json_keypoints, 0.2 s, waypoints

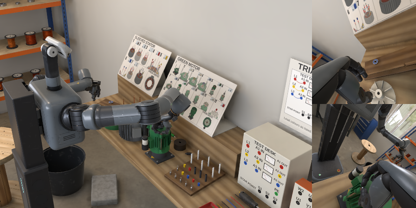R 521 -165 185, 0 1 -100, -56 83 1, 0, tips 17 33 108, 24 53 110, 6 45 63, -14 43 56. L 453 505 119, 0 0 -100, -70 -72 0, 36, tips 17 -20 123, 26 -73 125, 6 -73 125, -13 -40 67. Base. Camera -411 -1593 1292, 47 74 -48, 85 -53 0
{"right": {"points": [520.7, -165.7, 305.0, 526.4, -173.1, 185.0, 515.2, -156.6, 185.1], "thumb": [17.4, 33.5, 108.1], "index": [24.5, 53.3, 109.6], "middle": [5.6, 44.8, 62.8], "ring": [-13.6, 43.0, 56.0]}, "left": {"points": [453.2, 505.0, 239.5, 433.1, 484.3, 119.6, 472.5, 524.8, 119.3], "thumb": [16.9, -20.3, 123.5], "index": [25.9, -73.0, 124.6], "middle": [5.6, -73.5, 124.6], "ring": [-13.1, -40.4, 66.7]}, "base": [0.0, 0.0, 0.000]}

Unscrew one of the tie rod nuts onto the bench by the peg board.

{"right": {"points": [519.9, -164.8, 303.9, 528.3, -169.2, 183.9, 511.1, -159.1, 183.9], "thumb": [22.7, 51.2, 98.8], "index": [23.5, 36.4, 96.3], "middle": [5.6, 44.8, 62.7], "ring": [-13.5, 43.0, 56.0]}, "left": {"points": [453.6, 505.1, 239.1, 433.5, 484.5, 119.2, 472.9, 524.8, 118.9], "thumb": [17.2, -19.9, 123.5], "index": [26.0, -72.2, 124.5], "middle": [5.6, -73.4, 124.5], "ring": [-13.2, -40.5, 66.2]}}
